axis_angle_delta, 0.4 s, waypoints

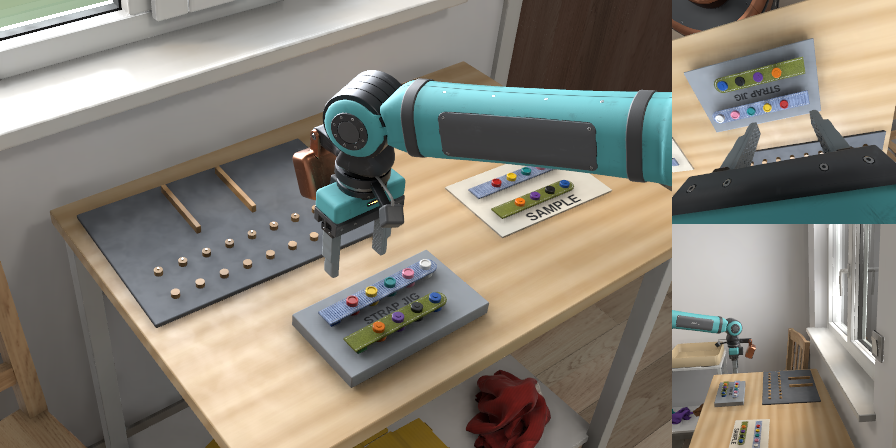R 563 53 128, 0 0 -100, 30 95 0, 70. Base. Camera 91 809 923, 43 -64 -64, -81 -59 4

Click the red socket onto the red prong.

position: 0.1 0.2 1.8
base: 0.0 0.0 0.0
